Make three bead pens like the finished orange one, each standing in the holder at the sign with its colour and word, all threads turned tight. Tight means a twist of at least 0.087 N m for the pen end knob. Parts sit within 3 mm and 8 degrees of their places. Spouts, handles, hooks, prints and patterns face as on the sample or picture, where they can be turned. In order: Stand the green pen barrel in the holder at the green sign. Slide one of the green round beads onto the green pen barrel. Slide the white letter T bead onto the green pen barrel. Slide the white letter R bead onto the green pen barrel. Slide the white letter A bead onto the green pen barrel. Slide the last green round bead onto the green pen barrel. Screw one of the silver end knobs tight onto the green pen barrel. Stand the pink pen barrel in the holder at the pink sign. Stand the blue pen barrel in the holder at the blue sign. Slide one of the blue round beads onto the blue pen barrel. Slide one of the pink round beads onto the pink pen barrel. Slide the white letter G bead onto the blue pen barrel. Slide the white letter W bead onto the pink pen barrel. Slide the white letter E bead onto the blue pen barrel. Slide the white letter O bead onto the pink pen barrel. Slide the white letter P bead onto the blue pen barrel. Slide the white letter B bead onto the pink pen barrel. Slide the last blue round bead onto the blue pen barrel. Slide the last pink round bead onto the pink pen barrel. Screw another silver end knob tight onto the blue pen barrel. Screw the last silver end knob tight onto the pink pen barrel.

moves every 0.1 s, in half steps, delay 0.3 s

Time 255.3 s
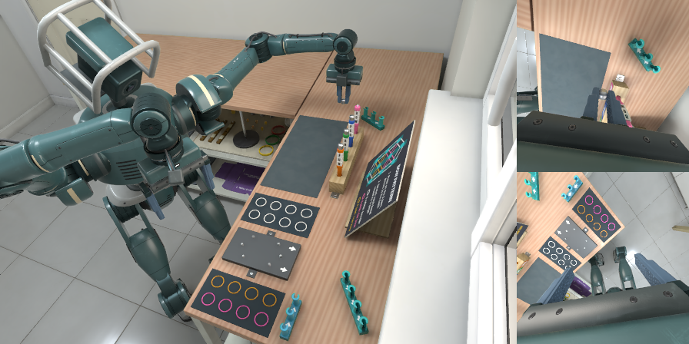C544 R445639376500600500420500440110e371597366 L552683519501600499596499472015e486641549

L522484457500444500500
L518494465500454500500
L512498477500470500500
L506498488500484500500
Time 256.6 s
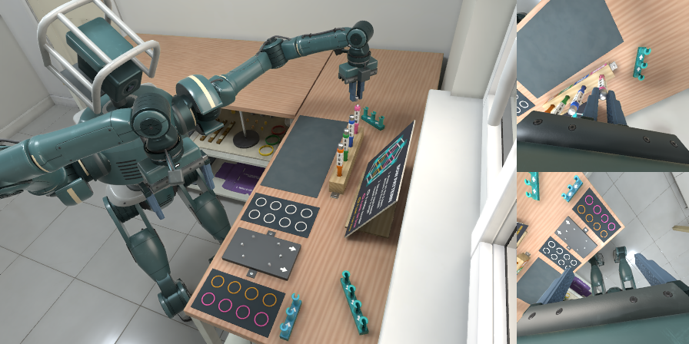C544 R445639376500600500420500440110e371597366 L559675505500600499594500535015e496643540

L503508495
L501508498
L500508500
L500508500
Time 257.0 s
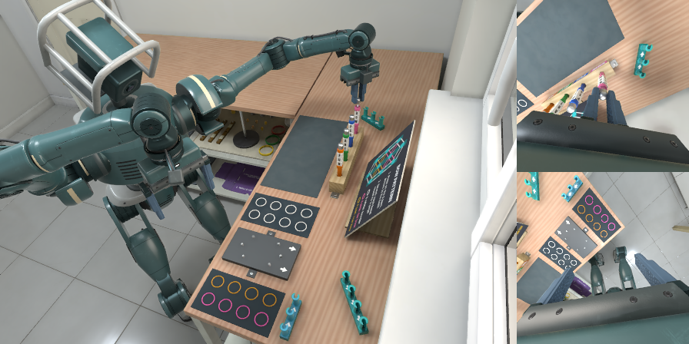C544 R445639376500600500420500440110e371597366 L560676504500600499594500535015e497644539

L500508500
L500506500
L500506500
L500506500
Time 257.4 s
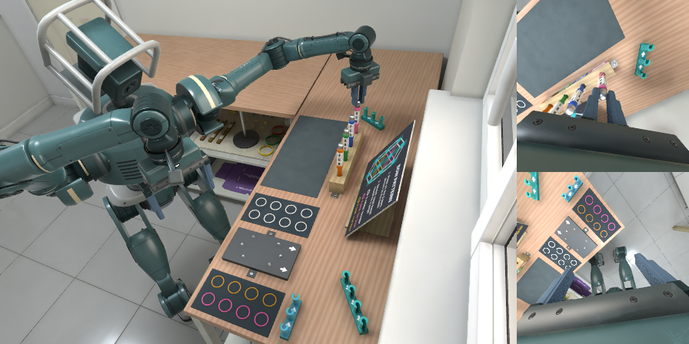C544 R445639376500600500420500440110e371597366 L560678504500600499594500535015e497643539

L502506501501500498500
L500500500500500500500
L502500501
hold
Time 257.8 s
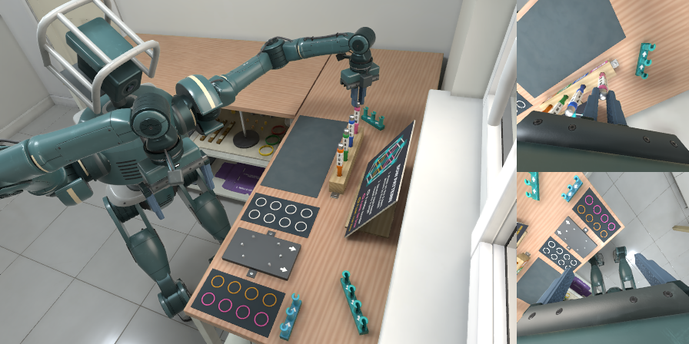C544 R444639376500600500420500440110e371597366 L560679503500600499594500535015e497643539

hold
L500500500501500498500
hold
hold
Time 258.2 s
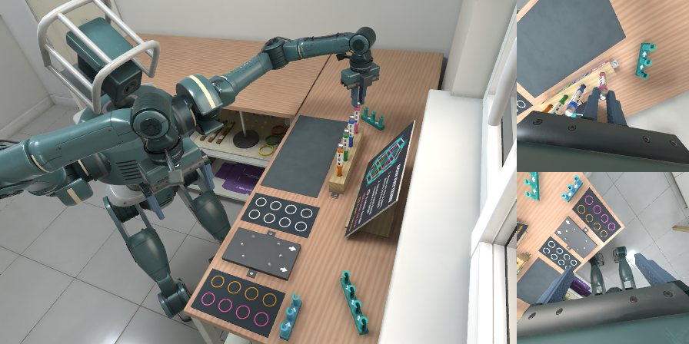C544 R445639376500600500420500440110e371597366 L560679504500600499594501535015e497643539

L502500501502546496500
L500500500502592496500
L500500500502612496500
L500500500501612498500
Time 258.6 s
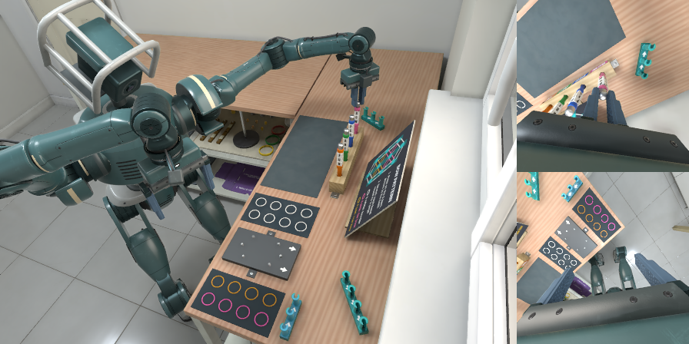C544 R445639376500600500420500440110e371597366 L560679503500600499597500523015e497643539

L500500500500614500500
L501500498500612500500
L501500498500612500500
L501500498498612499500
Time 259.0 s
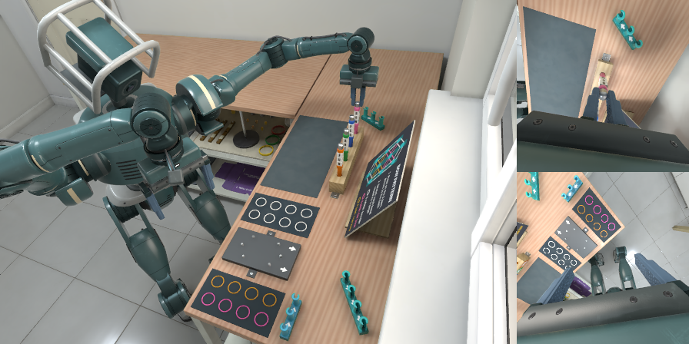C544 R445639376500600500420500440110e371597366 L560679503501600499583498444015e496643540

L500500500498614499500e499506502
L498500499500612500500
L499500497500612500500
L501500498500612500500
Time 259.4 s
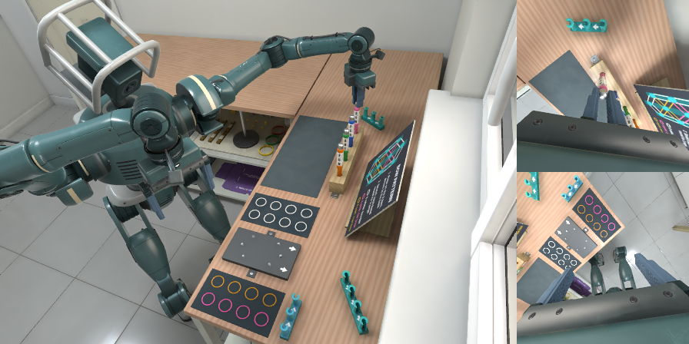C544 R445639377500600500420500440110e372597366 L560679503501600498514498401015e496643540

L500500500499612502500
L498500499499612502500
L498500499500612500500
L498500499500614500500
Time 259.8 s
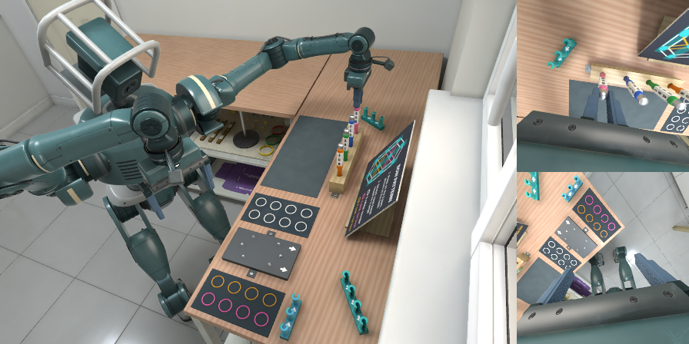C544 R445639376500600500420500440110e371597366 L560679503500600498436499423015e497643539

L499500502499614502500
L499500502499614502500
L500500500500612500500e504506497
L498500499502612501500
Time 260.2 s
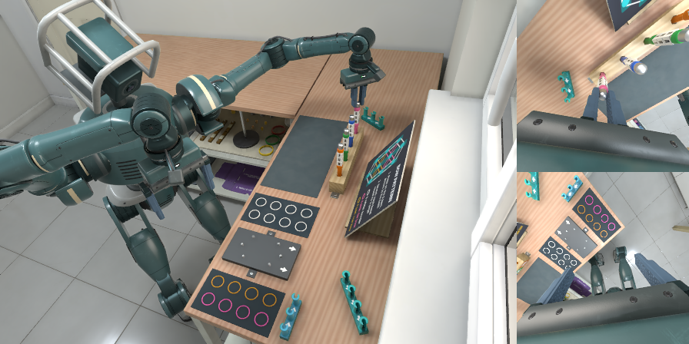C544 R445639376500600500420500440110e371597366 L560679503500600499400500496015e497643539

L500500500502614501500
L499500502500612500500
L499500502500612500500
L499500502501610498500
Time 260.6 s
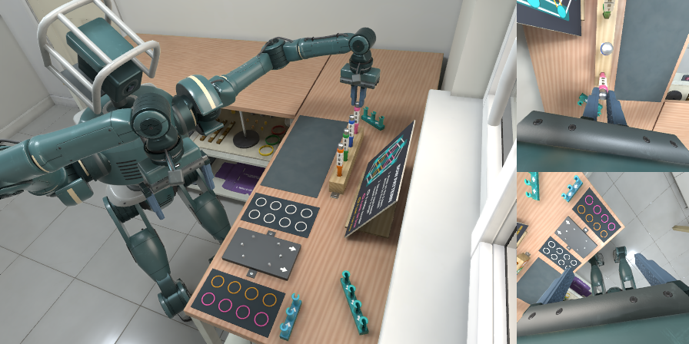C544 R445639376500600500420500440110e372598366 L560679503499600500430500571015e497643539

L499500502503602499500
L499500502502586501500
L502500501502564501500
L502500501500544500510
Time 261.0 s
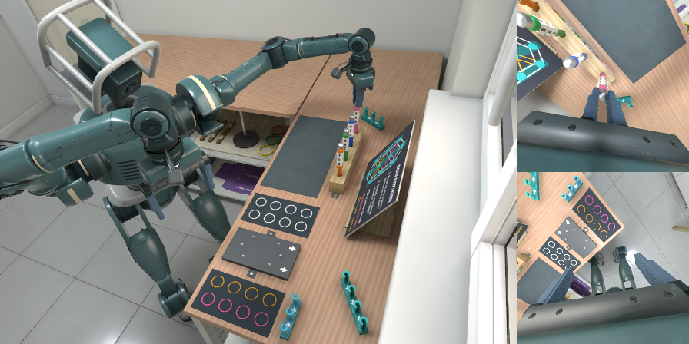C544 R445639376500600500420500440110e372598366 L560679503500600500502500600015e497643539

L500500500501524498500
hold
L500500500
L500500500500492500500
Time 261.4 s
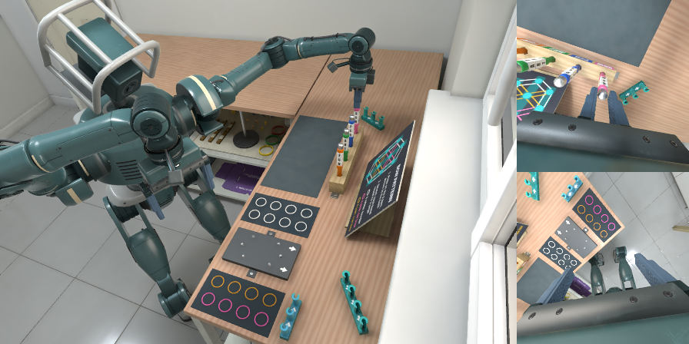C544 R445639376500600500420500440110e372598366 L560679503500600500535500594025e497643539

L500500500500452500500e503508499
L500500500500412500500
L500500500500392500500
L500500500500388500500
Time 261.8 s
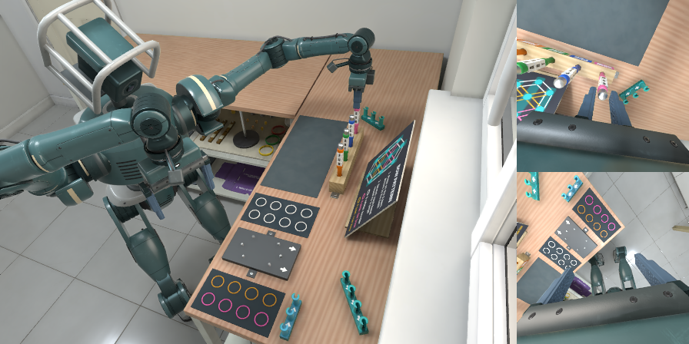C544 R445639377500600500420500440110e371597366 L560679503501600501523499597025e497643539

L500498500500388500500
L498500499500388500500
L498500499500386500500
L500500500500386500500
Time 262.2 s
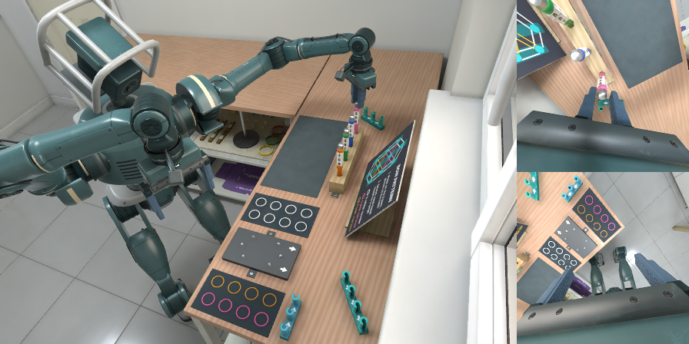C544 R445639376500600500420500440110e371597366 L560679503500600500445500584025e497643539

L500500500500388500500
L500500500500388500500
L500500500500388500500e503506499
L500500500498386499500
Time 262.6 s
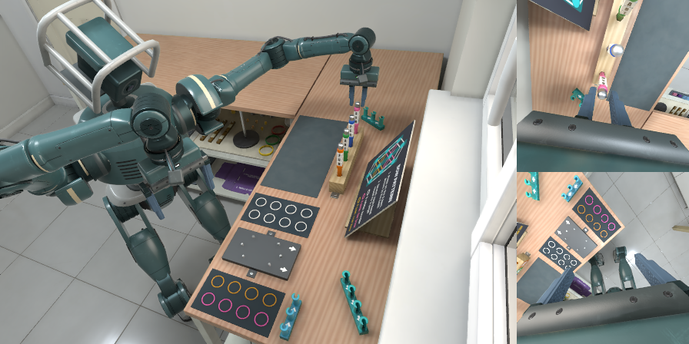C544 R445639376500600500420500440110e371597366 L560679503499600499401499515025e497643539

L501500498500388500500
L500498500500388500500
L500500500500388500500
L500500500500386500500
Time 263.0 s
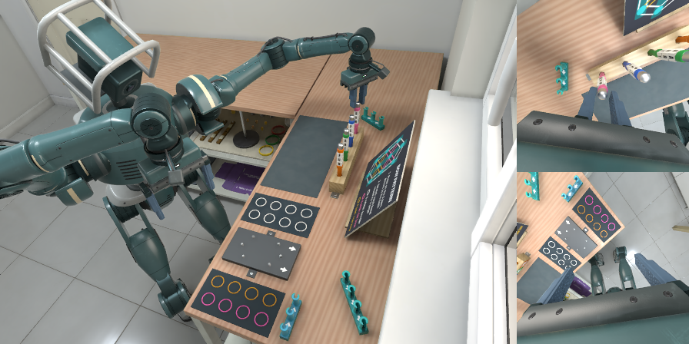C544 R445639377500600500420500440110e371597366 L560679503500600498423499436025e497643539

L500500500500386500500
L502500501500386500500
L502500501500388500500
L500500500500388500500e500504500
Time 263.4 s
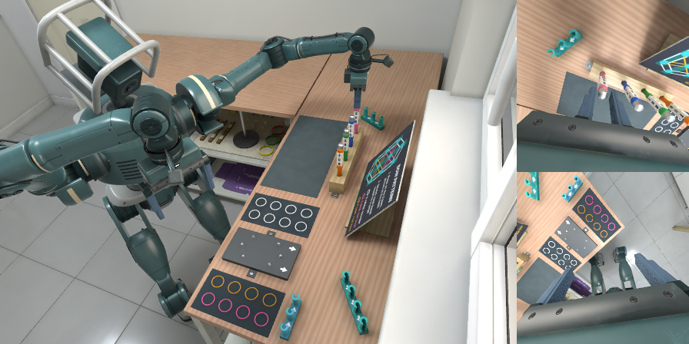C544 R445639376500600500420500440110e371597366 L560679503501600498496498400025e496643540

L500498500500388500500
L500498500500388500500
L500500500500386500500
L500500500500386500500
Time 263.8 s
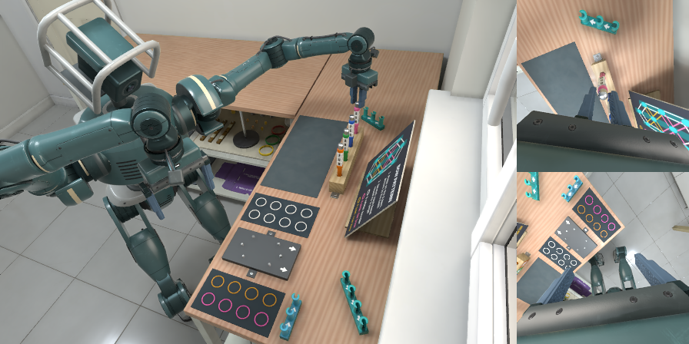C544 R445639376500600500420500440110e372598366 L560679503501600499571498429025e496643540

L500500500500386500500
L500500500500388500500
L500500500501400498500
L500500500501414498500e499506502
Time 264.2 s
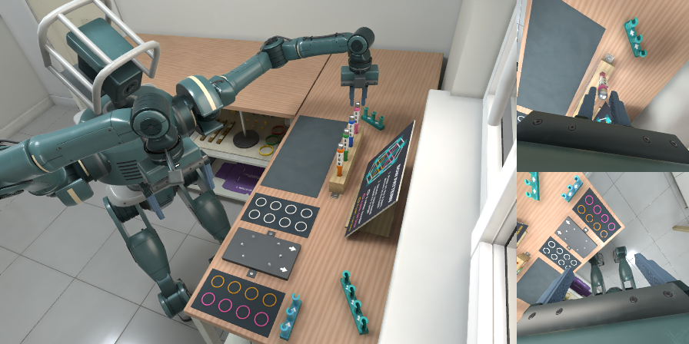C544 R445639376500600500420500440110e372598366 L560678503501600500600499505025e496643540

L500500500500436500500
L500500500500458500475
L500500500500478500500
L500500500
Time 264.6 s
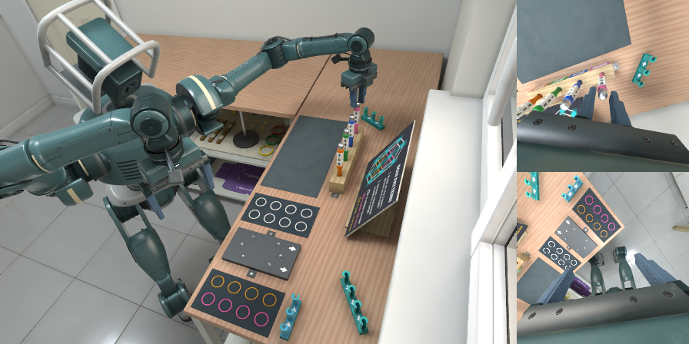C544 R445639377500600500420500440110e371597366 L560678503501600500577499564025e497643539

hold
hold
hold
L500500500500546500500
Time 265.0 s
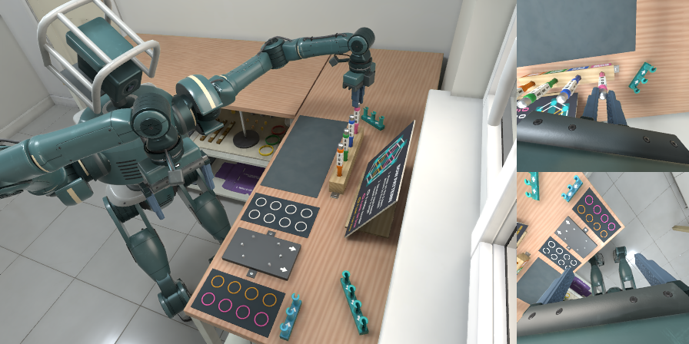C544 R445639376500600500420500440110e371597366 L560678503501600500571499571015e497643539

L500502500497592501500
L500502500497610501500
L501502498500614500500
L499502497500614500500
L498502499500614500500
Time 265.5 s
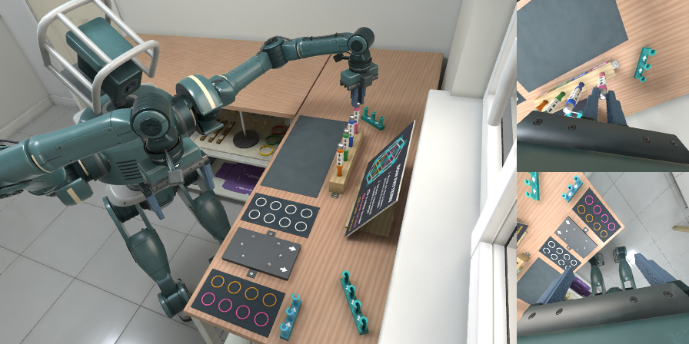C544 R445639376500600500420500440110e371597366 L560678503501600499597499524015e496643540

L500502500499612502500
L500502500499612502500e500508500
L500502500499614502500
L498502499500616500500
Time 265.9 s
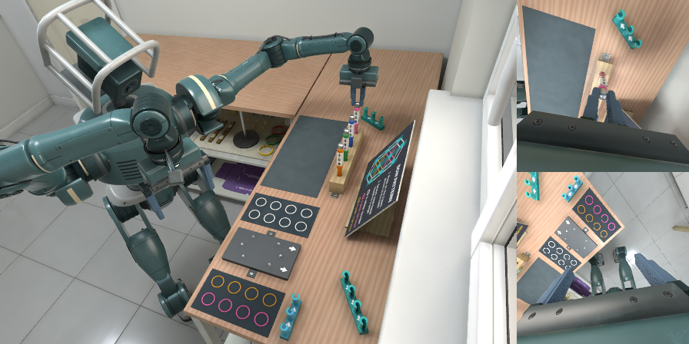C544 R445639376500600500420500440110e371597366 L560679503502600499583498444015e496642540

L498502499500614500500
L498502499500612500500
L500502500499612502500
L500502500499612502500
